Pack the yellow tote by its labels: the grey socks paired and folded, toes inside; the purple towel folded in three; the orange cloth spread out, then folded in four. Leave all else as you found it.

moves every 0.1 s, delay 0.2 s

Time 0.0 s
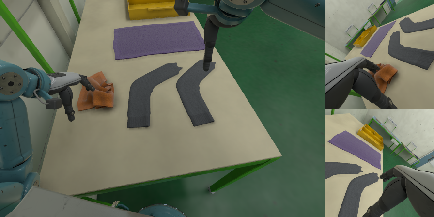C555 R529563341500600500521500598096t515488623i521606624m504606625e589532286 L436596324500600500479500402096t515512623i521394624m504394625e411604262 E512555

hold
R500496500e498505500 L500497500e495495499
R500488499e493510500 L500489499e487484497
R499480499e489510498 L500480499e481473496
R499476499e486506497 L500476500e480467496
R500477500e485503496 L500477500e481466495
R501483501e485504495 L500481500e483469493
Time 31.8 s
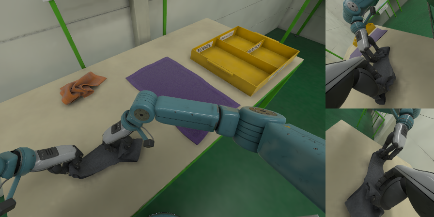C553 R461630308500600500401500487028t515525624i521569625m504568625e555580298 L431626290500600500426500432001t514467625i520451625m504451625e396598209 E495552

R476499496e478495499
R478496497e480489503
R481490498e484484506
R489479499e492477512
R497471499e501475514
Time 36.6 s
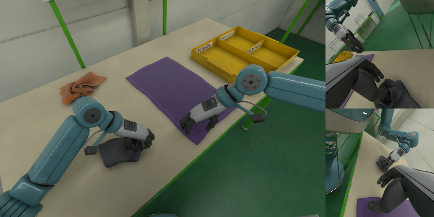C553 R529614317500600500401500487052t515513624i521580626m504580625e612559285 L480628309500600499401500487028t515475624i521432625m504432625e416603255 E495552

L512478502
L501471501501497500500
L490470500500493500500t500503500i500497500m500496500
R500500500 L477477500500488500500t500509500i500491500m500491500
L468485501500484500500
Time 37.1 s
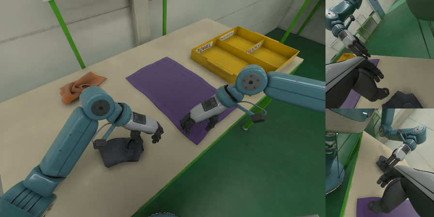C553 R529615317500600500401500487052t515513624i521580626m504580625e612559285 L486618310500600500401500484028t515475624i521432625m504432625e423603260 E495552

R498500500 L463491500500482500500
R494501499500500501500 L462492500500481500500
R483502498500500502500 L461492500500481500500e482501482
R470504496499500503500 L461492500500481500500e485500483
R457506494499499504500 L462493500499481500500
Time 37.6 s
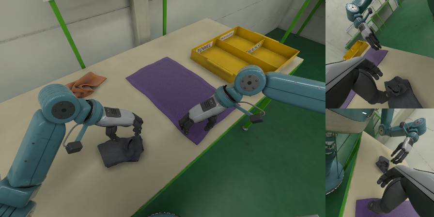C553 R527615317499600500401499487052t515513624i521580626m504580625e611559286 L469611310500600500411500455046t515483624i521423625m504423625e413602254 E495552

R449507493499500504500 L462493501499481501500
R446507492500500505500 L461492501500481501500
R446507492500500505500e464513517 L461492500500481501500
R446507493500500505500 L462492500500481500500
R446506493500500505500 L462492500500481500500
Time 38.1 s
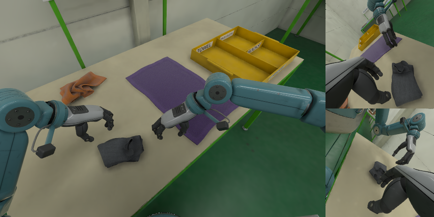C553 R503618314492600499401492487052t515513624i521580626m504580625e598566294 L448607310500600500431500427046t515484624i521423625m504423625e405602246 E495552

R450506493500500505500 L461492501500481500500e492498488
R458505494500500504500 L461493500500480501500
R472504496 L463493500500481501500
R485502498500500501500 L465493500500482501500
R495501499500500501500 L472494501500486500500
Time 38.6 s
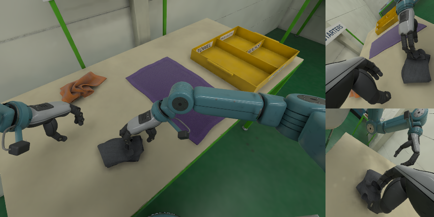C553 R477621310485599498402485486052t515513624i521580626m504580625e579572300 L428603310500600500461500408046t515484624i521423625m504423625e399600238 E495552

L481496500500490500500
L491498500
L497499500
hold
hold
